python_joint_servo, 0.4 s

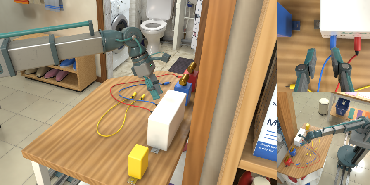R joints -42 94 114 130 -18 -73 40, 679 473 86, 46 3 -89, 6 -100 0, 26. Torso joints 603. Base. Camera 946 -308 575, -34 79 -51, 91 41 2
arm.servo_j([-0.728, 1.647, 0.114, 0.130, -0.307, -1.269, 0.702])
arm.gripper.move(0.026)
torso.move(0.603)
base.move(0.000, 0.000, 0.000)

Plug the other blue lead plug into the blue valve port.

arm.servo_j([-0.800, 1.669, 0.126, 0.142, -0.188, -1.223, 0.410])
